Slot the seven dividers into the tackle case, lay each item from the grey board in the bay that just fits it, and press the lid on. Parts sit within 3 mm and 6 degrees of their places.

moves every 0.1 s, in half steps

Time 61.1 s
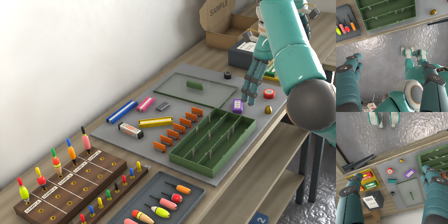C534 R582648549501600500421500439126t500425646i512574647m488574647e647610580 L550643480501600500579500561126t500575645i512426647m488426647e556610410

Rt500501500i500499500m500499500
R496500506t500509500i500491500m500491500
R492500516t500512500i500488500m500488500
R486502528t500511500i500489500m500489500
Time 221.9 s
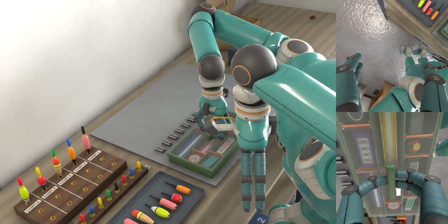C534 R517701510500600499581499442009t500485627i512512629m488512628e516636585 L527643402500600500510500600126t500575645i512426647m488426647e580614359

R500528502
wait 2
R500514502
R500502502
R500498502
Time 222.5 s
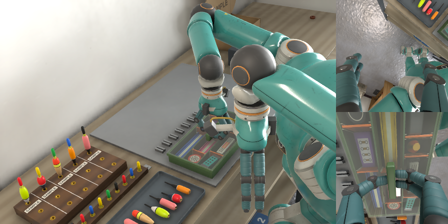C534 R517700510501600499581498442009t500486628i512512630m488512629e516636585 L527643402501600500510500600126t500575645i512426647m488426647e580614359

R500498502t500514492
R500498502
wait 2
R500502500
R500506500t500511494i500490495m500490495
Rt500504498i500496498m500496498
Rt500499500i500501500m500501500
Rt500498500i500502500m500502500
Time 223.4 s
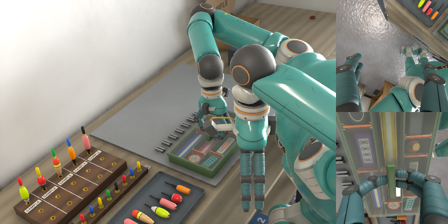C534 R517700510502600499581498442010t500485628i512513630m488513630e516636585 L527643402501600500510500600126t500575645i512426647m488426647e580614359

Rt500496500i500503500m500503500
Rt500496500i500504500m500504500
Rt500492501i500510500m500509500
Rt500491502i500511501m500510501
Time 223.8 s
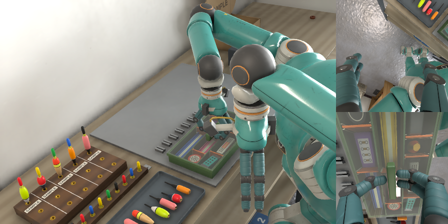C534 R517700510502600499581498442021t500480628i512518630m488518630e516637585 L527643402501600500510500600126t500575645i512426647m488426647e580614359

Rt500492502i500510501m500509501
Rt500493502i500507501m500505501
Ri500505501
R500502502t500496502i500503501m500501501
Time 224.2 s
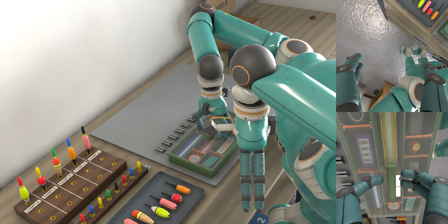C534 R517700510502600499581498442033t500474629i512525630m488524630e516636585 L527643402501600500510500600126t500575645i512426647m488426647e580614359

R500500502t500499502i500500501m500499501
R500496500t500505500i500499500m500499500
R500490500t500507499i500497499m500497499
R500478500t500503499i500499499m500500499
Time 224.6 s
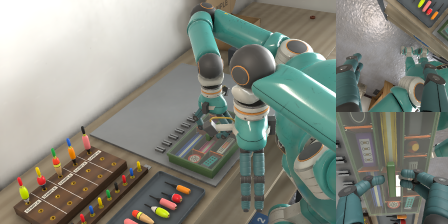C534 R517699510502600499581498442028t500478629i512524630m488523630e516636585 L527643402501600500510500600126t500575645i512426647m488426647e580614359

R500464500t500495500i500503500m500504500
R502440498t500490501i500506501m500508501
R508420496e516456496
R512410492m500505500e518448492
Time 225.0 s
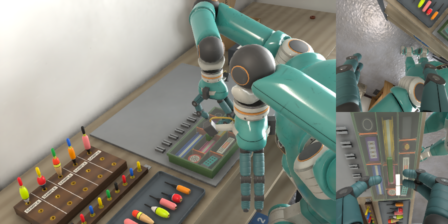C534 R519684510502600499581498442042t500470630i512529631m488529631e519629585 L527643402501600500510500600126t500575645i512426647m488426647e580614359

R516412492i500502500
R516424492t500499500
R514440492
R510460494
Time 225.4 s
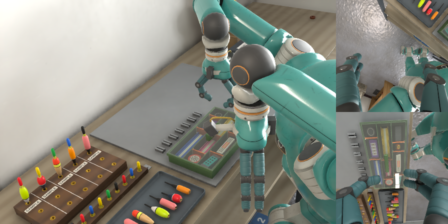C534 R522669508501600499581498442045t500469630i512530631m488531631e522621583 L527643402501600500510500600126t500575645i512426647m488426647e580614359

R506476498
R502488498500502500500
hold
R500500500
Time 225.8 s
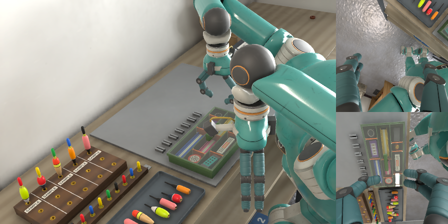C534 R523666508501600499581498441045t500469630i512530631m488531631e522620582 L527643402501600500510500600126t500575645i512426647m488426647e580614359

hold
hold
hold
hold
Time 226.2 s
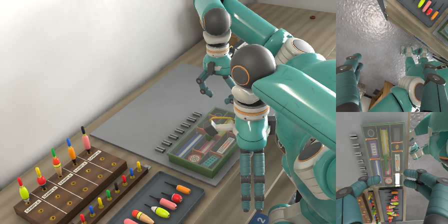C534 R523666508502600499581498441045t500469630i512530631m488531631e522619582 L527643402501600500510500600126t500575645i512426647m488426647e580614359

hold
hold
hold
hold
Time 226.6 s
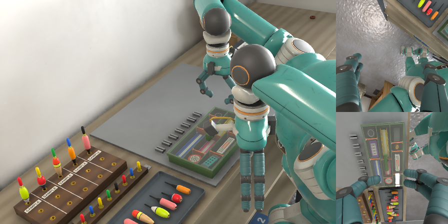C534 R523666508502600499581498441045t500469630i512530631m488531631e522620582 L527643402501600500510500600126t500575645i512426647m488426647e580614359

done
